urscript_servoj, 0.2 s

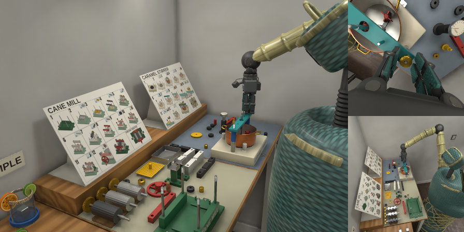R joints 162 31 13 113 -39 -60 155, 638 -312 176, -1 0 -100, 78 -63 -1, 37. Torso joints 512. Base. Camera -284 712 632, 79 -51 -34, -55 -83 -3
servoj([2.8221, 0.5478, 0.2337, 1.9808, -0.6864, -1.0526, 2.7092])
rq_move(170)
set_torso([0.512])
set_base([0.000, 0.000, 0.0000])

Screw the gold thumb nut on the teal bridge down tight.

servoj([2.7943, 0.6303, 0.3141, 1.9760, -0.7750, -1.1203, 2.3853])
set_base([0.000, 0.000, 0.0003])
